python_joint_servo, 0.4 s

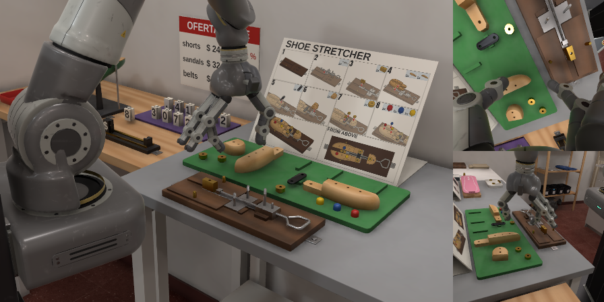R joints 6 25 36 112 -44 63 -138, 512 158 102, 1 -14 -99, -97 25 -4, 74, tips 0 -50 176, 30 125 157, 0 47 178, -30 124 157. Torso joints 744. Camera -159 -745 547, 53 75 -39, 82 -57 1
arm.servo_j([0.112, 0.440, 0.623, 1.952, -0.768, 1.101, -2.408])
arm.gripper.move(0.074)
arm.move_thumb(0.000, -0.050, 0.176)
arm.move_index(0.030, 0.125, 0.157)
arm.move_middle(0.000, 0.047, 0.178)
arm.move_ring(-0.030, 0.124, 0.157)
torso.move(0.744)

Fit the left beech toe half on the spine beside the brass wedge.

arm.servo_j([0.187, 0.539, 0.698, 1.877, -0.838, 0.988, -2.855])
arm.gripper.move(0.073)
arm.move_thumb(0.000, -0.049, 0.175)
arm.move_ring(-0.030, 0.125, 0.157)
